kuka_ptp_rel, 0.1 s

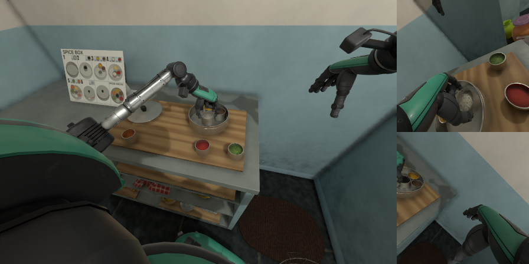R joints 101 39 -84 93 -104 67 -148, 581 -80 255, 0 0 -100, 91 42 0, 96, tips 15 -12 123, 21 106 124, 4 106 125, -13 107 122, -28 104 102. L joints 40 50 -25 94 78 -76 -34, 531 262 107, 0 0 -100, -59 81 0, 35, tips 15 -13 124, 14 -81 125, 6 -45 62, -10 -43 56, -22 -42 51. Torso joints 271. Base. Camera 113 42 505, 57 38 -73, 50 -86 -5

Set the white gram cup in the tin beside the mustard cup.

L: PTP_REL {A1 -0.71, A2 -0.12, A3 -0.09, A4 -0.22, A5 -0.21, A6 0.73, A7 -0.46}
L: GRIP(19.3)
